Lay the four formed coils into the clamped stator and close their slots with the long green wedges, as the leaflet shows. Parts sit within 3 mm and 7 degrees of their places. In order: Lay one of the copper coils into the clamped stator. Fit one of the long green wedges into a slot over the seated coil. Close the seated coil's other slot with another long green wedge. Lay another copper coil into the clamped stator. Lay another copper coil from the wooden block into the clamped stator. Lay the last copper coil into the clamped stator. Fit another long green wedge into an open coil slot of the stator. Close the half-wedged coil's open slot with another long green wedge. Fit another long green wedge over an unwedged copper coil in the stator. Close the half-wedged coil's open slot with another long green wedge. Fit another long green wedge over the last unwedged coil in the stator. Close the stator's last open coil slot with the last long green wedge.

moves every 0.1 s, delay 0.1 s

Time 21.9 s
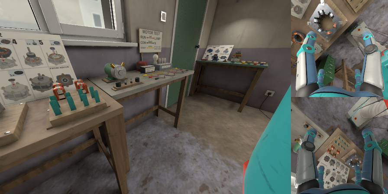C526 R481450322501600500426500433126t500427623i572500623m500572623r428500623e550418321 L408466267500600499574500567126t500573623i573500623m500427623r427500623e393433198 E459526

R500477499e499482501 L501477500e500484502
R501477500e500482501 L500477499e500483501
R501478499e500482501 L500479499e500484501
R501479499e499482501 L501478499e500484501
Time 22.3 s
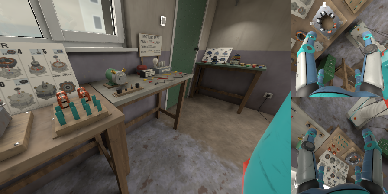C526 R481450322501600500426500433126t500427623i572500623m500572623r428500623e550419321 L408467267500600499574500567126t500573623i573500623m500427623r427500623e393435199 E459526

R500479499e500482501 L501479500e500484501
R500478499e499483501 L501478500e500484502
R501479500e499484502 L500478499e500485502
R501480500e499484502 L500479499e499486501
